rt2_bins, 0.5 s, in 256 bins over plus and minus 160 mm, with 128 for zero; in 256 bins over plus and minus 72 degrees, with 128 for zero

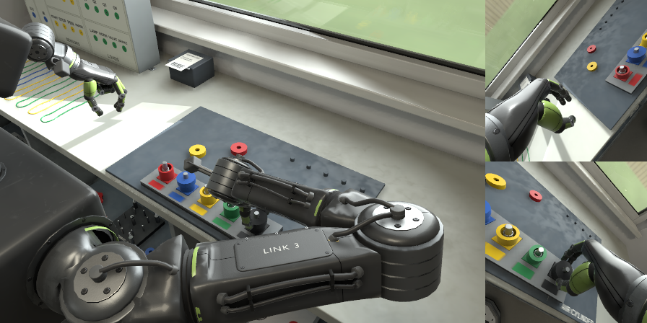R 405 -144 61, 0 1 -100, 100 5 0, 38, tips 16 21 124, 24 73 125, 6 74 125, -10 43 56, -22 42 51. L 408 321 159, -1 0 -100, -94 34 1, 31, tips 15 -24 124, 24 -70 125, 6 -70 125, -10 -40 66, -21 -39 60. Base. Camera -62 -485 709, 59 48 -65, 61 -79 -2

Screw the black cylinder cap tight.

0 129 130 128 128 128 86 194 128 128 128 128 128 128 128 128 128 128 128 128 128 128 128 128 128 128 128 128 128 174 128 128 128 128 128 128 128 128 128 128 128 128 128 128 128 128 128 128
